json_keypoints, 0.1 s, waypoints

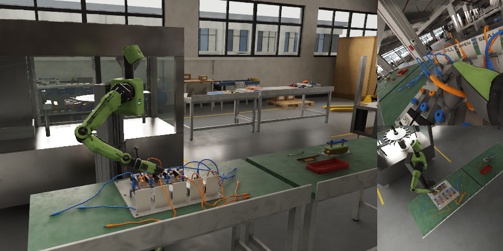R 392 -294 943, 50 74 -44, 83 -56 1, 0, tips 19 39 105, 19 55 108, 7 45 63, -10 43 56. Base. Camera 982 -1862 1629, -26 94 -24, 96 27 1
{"arm": {"points": [331.4, -382.8, 996.5, 383.7, -288.3, 943.2, 400.3, -299.5, 943.5], "thumb": [18.9, 38.9, 105.0], "index": [19.3, 54.7, 107.5], "middle": [6.6, 44.7, 62.8], "ring": [-10.0, 42.7, 55.9]}, "base": [0.0, 0.0, 0.000]}

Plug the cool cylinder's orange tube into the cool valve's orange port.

{"arm": {"points": [324.7, -391.7, 983.2, 378.0, -292.6, 940.2, 394.8, -303.4, 941.1], "thumb": [22.2, 65.6, 82.8], "index": [26.0, 26.3, 83.4], "middle": [6.6, 44.7, 62.7], "ring": [-10.0, 41.8, 56.3]}, "base": [0.0, 0.0, -0.001]}
